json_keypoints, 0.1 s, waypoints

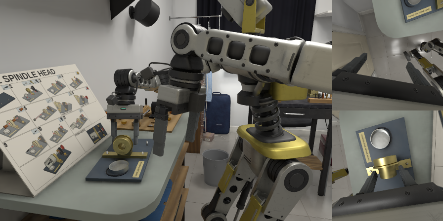R 479 33 926, 5 26 -96, 98 -21 0, 60. L 353 320 1030, 15 0 -99, -68 -73 -10, 110. Base. Camera 427 793 1229, -11 -96 -26, -99 12 -2
{"right": {"points": [472.4, 2.3, 1041.3, 439.6, 41.7, 925.7, 517.7, 25.2, 925.5]}, "left": {"points": [334.8, 320.2, 1148.8, 309.0, 272.7, 1023.5, 396.9, 367.5, 1036.9]}, "base": [0.0, 0.0, 0.000]}

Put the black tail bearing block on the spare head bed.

{"right": {"points": [469.7, -8.9, 1058.8, 437.5, 29.8, 942.8, 515.6, 13.3, 943.1]}, "left": {"points": [334.7, 320.2, 1149.1, 308.4, 273.0, 1023.8, 397.2, 367.0, 1037.1]}}
